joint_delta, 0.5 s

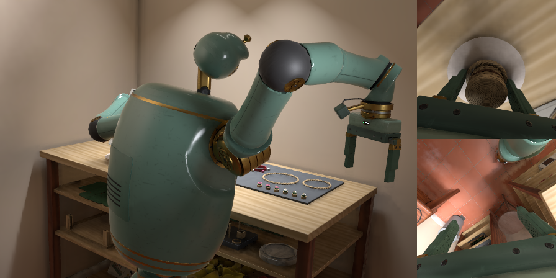R joints 38 136 -15 122 164 -98 42, 324 -422 278, 0 0 -100, 0 100 0, 110. L joints 139 126 -101 75 111 -128 -30, 132 750 40, 0 0 -100, 41 91 0, 73. Torso joints 219. Base. Camera -490 -1164 565, 46 86 -22, 88 -47 5

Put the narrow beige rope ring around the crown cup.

L503502495500493507496514 B500500500
